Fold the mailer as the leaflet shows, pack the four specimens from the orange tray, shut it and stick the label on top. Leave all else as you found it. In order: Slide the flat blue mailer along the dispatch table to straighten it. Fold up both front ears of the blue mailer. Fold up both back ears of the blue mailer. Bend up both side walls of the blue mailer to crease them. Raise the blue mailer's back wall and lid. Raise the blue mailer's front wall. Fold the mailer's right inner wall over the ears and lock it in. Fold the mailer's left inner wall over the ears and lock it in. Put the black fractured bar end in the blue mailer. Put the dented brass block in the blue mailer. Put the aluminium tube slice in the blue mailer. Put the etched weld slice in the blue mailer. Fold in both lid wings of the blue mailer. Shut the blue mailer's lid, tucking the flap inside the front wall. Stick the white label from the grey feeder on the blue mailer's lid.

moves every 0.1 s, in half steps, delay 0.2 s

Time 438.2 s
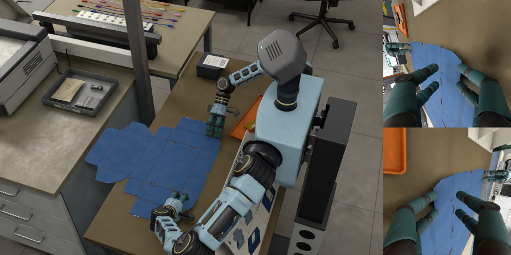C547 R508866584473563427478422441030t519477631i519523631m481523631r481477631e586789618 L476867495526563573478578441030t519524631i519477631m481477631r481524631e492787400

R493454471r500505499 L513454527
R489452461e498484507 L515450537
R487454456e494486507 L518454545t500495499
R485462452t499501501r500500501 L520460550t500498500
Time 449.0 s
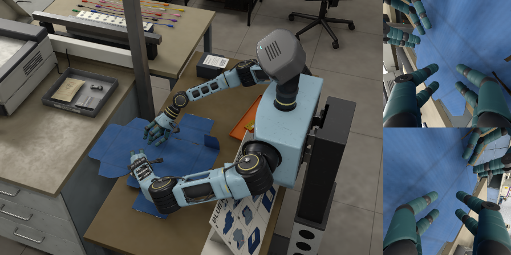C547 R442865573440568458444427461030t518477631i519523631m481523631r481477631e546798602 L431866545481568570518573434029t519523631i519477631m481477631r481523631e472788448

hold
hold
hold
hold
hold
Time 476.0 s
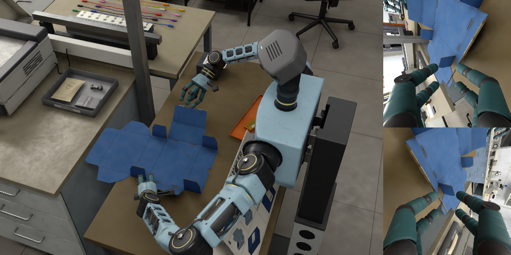C547 R481840607442559444458419459029t518477631i519523631m481523631r481477631e582779622 L447840499486558580510581443029t519523631i519477631m481478631r481523631e489772397

R488476459508500493500 L514476540490500497500t499500500
R491482467 L511482532491500499500
R494488479t501500500
R498494490 L503494507
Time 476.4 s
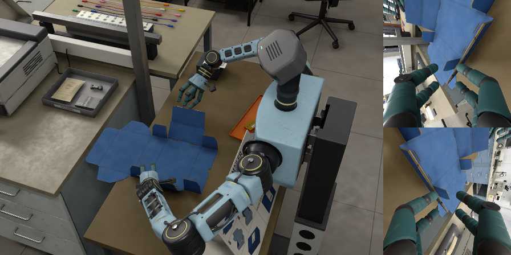C547 R478835600445564446454423456030t518477631i519523631m481523631r481477631e582777622 L449835506487564576511577437030t518523631i519477631m481478631r481523631e485768401

Lt500499500
Rt500501500
hold
Lt501499499
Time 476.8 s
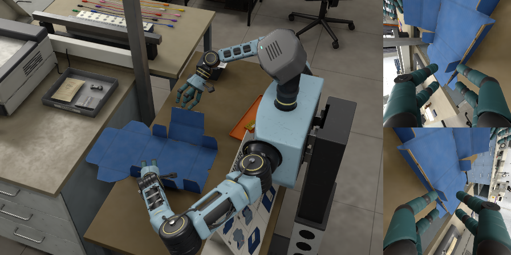C547 R478834599445564447454423455031t519476631i519523631m481523631r481477631e581777623 L449835507487564575511577437031t518524631i519477631m481478631r481523631e484768401

hold
hold
L504498500t500499500
hold
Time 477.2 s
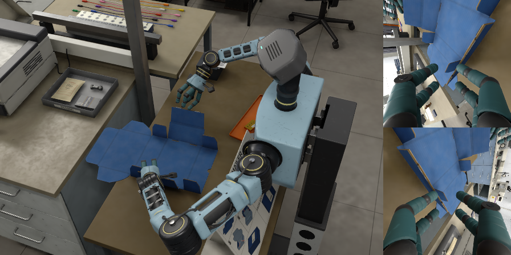C547 R478834599445564447454423456030t519477631i519523631m481523631r481477631e581777623 L449835507487564575511577437030t519524631i519477631m481478631r481523631e484768401

Lt500498500
hold
hold
hold
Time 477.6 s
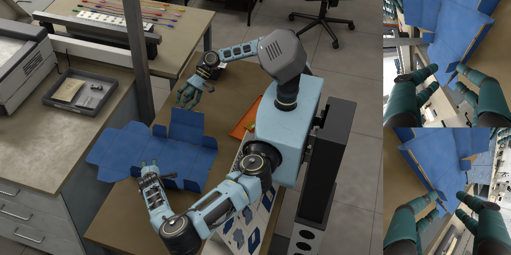C547 R478834599445564447454423456030t519477631i519523631m481523631r481477631e581777623 L449835507487564575511577437030t519523631i519477631m481478631r481523631e484768401

R509510518t500501500 L496512478
R515524539e500500500 L490524459t500499500
R519536553 L484536444
R518542555 L483542440
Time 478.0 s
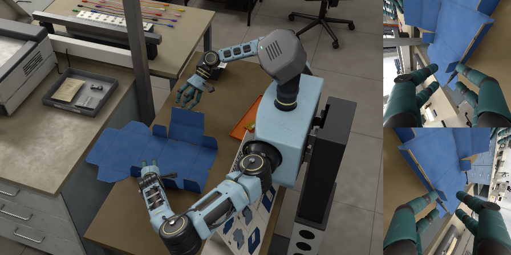C547 R479836601445564446454423456029t519478631i519523631m481523631r481477631e582777623 L448836505487564575511577437029t519522631i519477631m481478631r481523631e485769400

R519544555 L484544442t500501500
R519540555 L484540442
R518522551502500499500t500499501 L484522444t500502500
R514502542504498499500 L485502452496500501500
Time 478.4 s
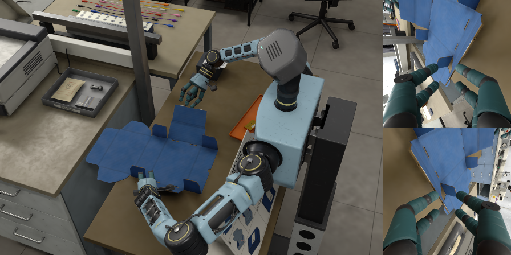C547 R481842610445564446454423456029t519478631i519523631m481523631r481477631e581779622 L446842496487564576511577437029t519522631i519477631m481478631r481523631e489771397

R506496500508494499500t500499500 L488492485488504503500
R492500447516488498500 L492492524477510507500
R479510392524480495500 L491496564462518513500e434482562
R470516357530474495500 L487496587451522517500
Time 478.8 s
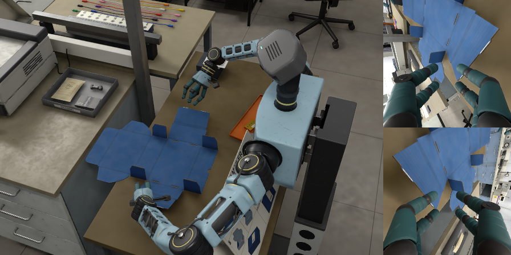C547 R483844612448567447455426451030t519477631i519523631m481523631r481477631e580779622 L443844491488568572508573432030t519523631i519477631m481478631r481523631e489771396

R467520341534472493500e442506495 L484496595445522519500
R467520341534472493500e429510489 L483496593446522521500
R471522350532472494500e418514483 L487500587450520520500
R474528358528474495500e411518475 L490506584453518518500
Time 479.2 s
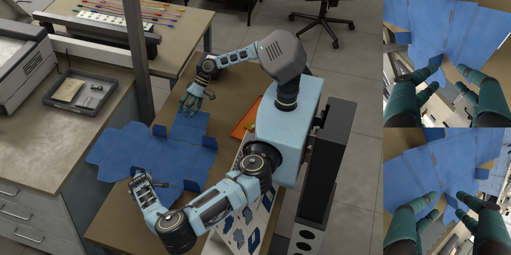C547 R478847591457577452459436434030t519477631i519523631m481523631r481477631e572780621 L441844504489583554494554416030t519524631i519477631m481477631r481523631e476767413

R475534366528476495500 L493516580455518518500
R474540368528476495500 L492524578457518517500
R475546370528478495500 L492530578457520517500
R476546378526478494500 L493532574460518514500
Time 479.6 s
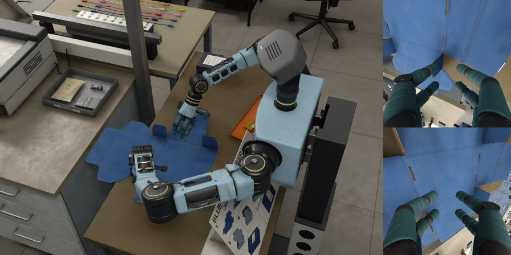C547 R473853567467586460469450419030t519477631i519523631m481523631r481477631e557784616 L439846518484594531479528406030t519524631i519477631m481477631r481523631e468765436

R485532413518484497500 L497524553472512511500
L502512527485506506500
R502504484
R502500495
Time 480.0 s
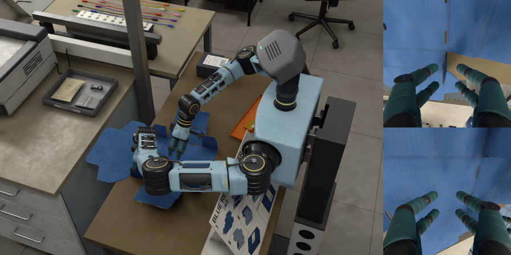C547 R469860549474591469478463410030t519477631i519523631m481523631r481477631e544788608 L437851529479597512469505405030t519524631i519477631m481477631r481523631e467767454

hold
hold
R503522501 L500514504500500500500
R507544502 L499526509498500501500
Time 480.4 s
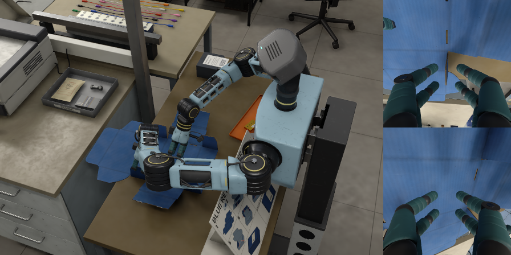C547 R469860549473591469478463410030t519477631i519523631m481523631r481477631e544788608 L437851529478597512468505405030t519524631i519477631m481477631r481523631e467767455

R507552502 L497534510
R504544500 L495534509498500501500
R503532501 L495534504
R502522499 L494530502
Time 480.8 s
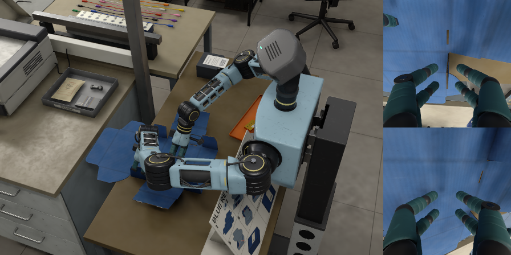C547 R469867549474591469478463410030t519477631i519523631m481523631r481477631e544791606 L437856531478597511468504405030t519524631i519477631m481477631r481523631e468771458

L497520499
L498510501
hold
R502508493498502501500t500496502
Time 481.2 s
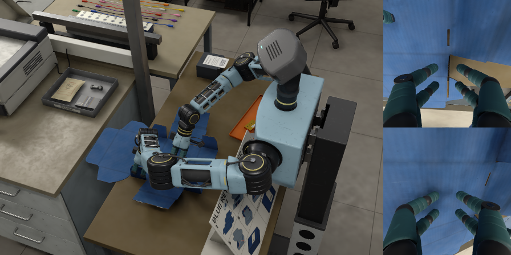C547 R469870550474592470478464409027t519480630i519523631m481523631r481477631e544792605 L436860531478597511469503405030t519524631i519477631m481477631r481523631e469773460

Rt500495502
Rt500494503
hold
Rt500493503
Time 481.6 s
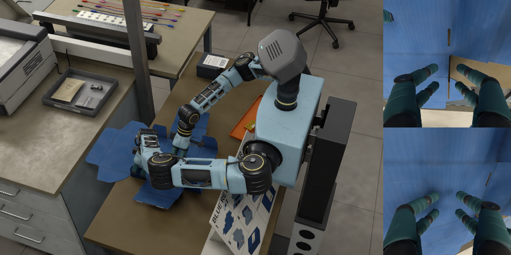C547 R469869549474592470477463410027t518480630i519523631m481523631r481477631e544792605 L436861532478597511468503405030t519524631i519477631m481477631r481523631e469774460

hold
Rt500492502 L499500496
hold
Rt500492502
Rt500491502
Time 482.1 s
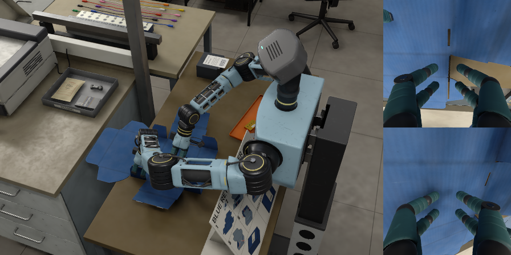C547 R469869549474592470477463410028t518479631i519523631m481523631r481477631e544792605 L436861531478597511468503405030t519524631i519477631m481477631r481523631e469774460

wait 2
Rt501491502 Lm500508500r500492501
Lm500512497r500488497
Rt501490503 Lm500512497r500487497
Lm500512496r500486495
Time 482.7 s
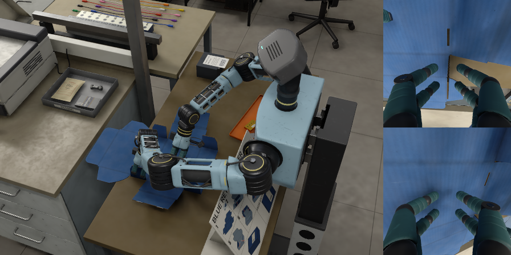C547 R469869549474592469477463410029t519478631i519523631m481523631r481477631e544792605 L436861531478597511469503405030t519524631i519477631m481482631r481518631e469774460

Lm500511497r500489496
R504512499 Lm500510497r500489497
Rt500490502 Lm500509498r500490497
Lm500510497
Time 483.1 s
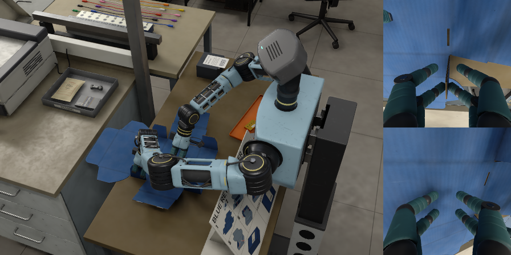C547 R469869549474592469477463410029t519478631i519523631m481523631r481477631e544792605 L436861531478597511468503405030t519524631i519477631m481492628r481507628e469774460

Rt500489502
hold
Lr500490495
Rt500488502
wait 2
L503498497502500499500
Rt500488502 L508494493504500499500e496490489
L515492490
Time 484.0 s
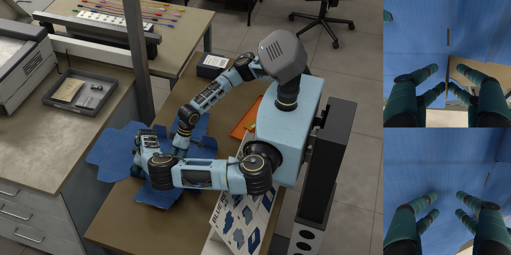C547 R469869549474591469477463410029t519478631i519523631m481523631r481477631e544792605 L436861531478597511468503405030t519524631i519477631m481493629r481507629e469773460

L523490489
L532490488
Rt500487502 L540490486
L548494485499502496500
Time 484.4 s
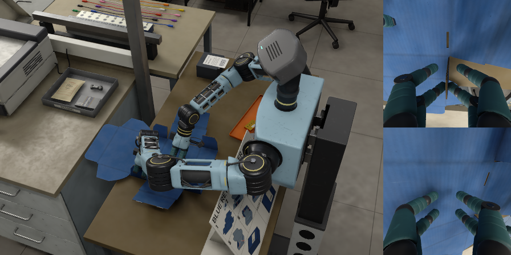C547 R469869549474592469477463410029t519478631i519523631m481523631r481477631e544792605 L439859529478597512469505405030t519524631i519477631m481493629r481507629e468771456

L552498484498502494500
L554504485498500490500
L554510485497500486500
L552518486496500484500
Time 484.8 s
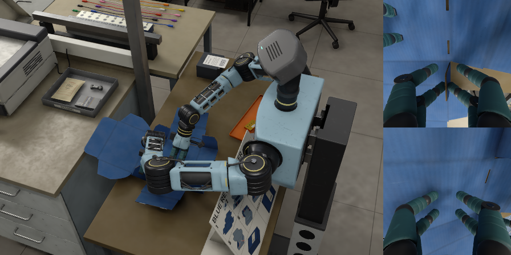C547 R470869549474592469477463410029t519478631i519523631m481523631r481477631e544792605 L446858527481597512468505405030t519524631i519477631m481492629r481507629e468770453

Rt499486503 L548526485493500483500e501512504
L542532488493500481500e503514507
L537538490494500479500
R500502504t499486503 L527536492495500481500
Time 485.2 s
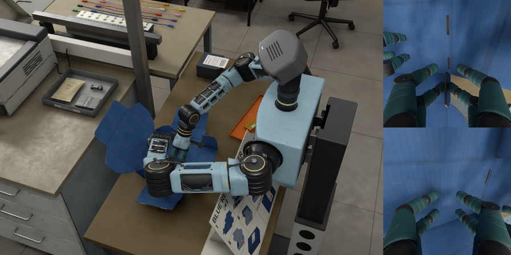C547 R470869549474592469477463410030t519477631i519523631m481523631r481477631e544792605 L454861524489599509469506405030t519524631i519477631m481492629r481506628e468771452

R503490512 L519530493494500485500
R511468532503500503500t499487502 L507518497496500491500
R526450554510500503500e532462543
R546446579521504505500t500501499e547452553
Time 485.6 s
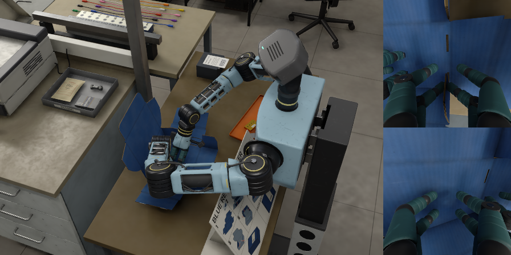C547 R470868549474592469477463410036t518471633i519523631m481523631r481477631e545791607 L458865523497600507469506405030t519524631i519477631m481492630r481506628e468774453

R564458593535506506500t500510498
R572476601541508512500t501511498
R569486600541510518500t501509499 L501506497
R562494576535510529500
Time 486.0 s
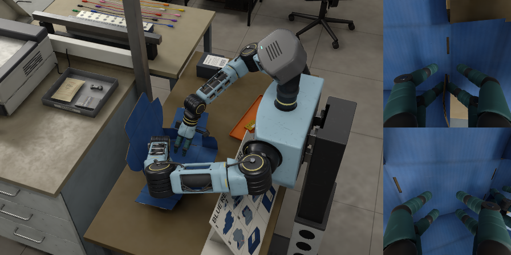C547 R478860563471594482476475406036t518471632i519523631m481523631r481477631e555783616 L458866523498600507469506405030t519524631i519477631m481492630r481506628e468774453

R560500547530508538500
R562506516522504545500
R561508495518500547500
R545506489511500534500
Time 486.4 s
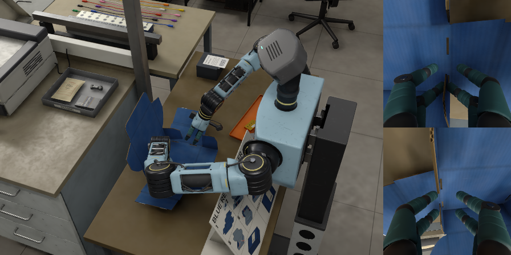C547 R488860576454589503474490404030t519477632i519523631m481523631r481477631e569782620 L458866523498600507469506405030t519524631i519477631m481492630r481506628e468774453

R523502489
hold
hold
R500500500501500502500
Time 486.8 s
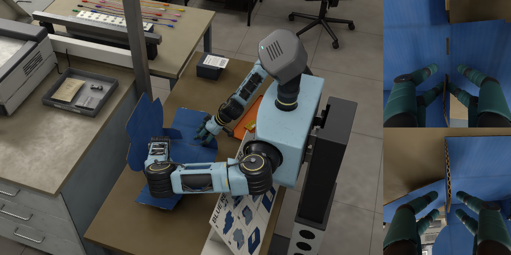C547 R495860575439579509475491404030t519477632i519523631m481523631r481477631e576785620 L458866523498600507469506405030t519524631i519477631m481492630r481506628e468774453

hold
hold
hold
R519506495505498513500t500506500i500495500m500495500r500505500
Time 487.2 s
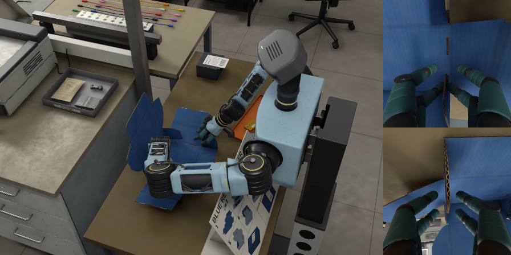C547 R495860575438578509475491404030t519477632i519523631m481523631r481477631e576785620 L458866523498600507469506405030t519524631i519477631m481492630r481506628e468774453

R537512490508496525500
R548514485510494531500t500506499i500494500
R544512485507494529500t500507499i500494500m500495500r500505500
R536510488507496523500i500495500m500495500r500505500
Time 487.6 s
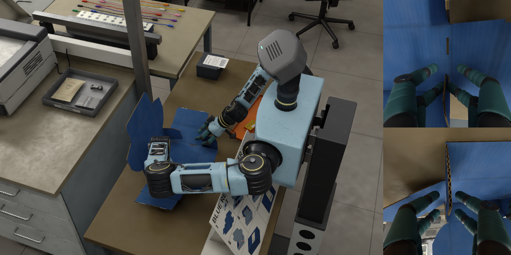C547 R498862574432573510477492403021t519482632i519520631m481519631r481481631e580786620 L458866523498600507469506405030t519524631i519477631m481492630r481506628e468774453

R527508492505496519500t500505500i500494500
R517506493t500504500i500494500m500495500r500505500
Rt500504500i500494500m500495500r500505500
Rt500505500i500494500m500495500
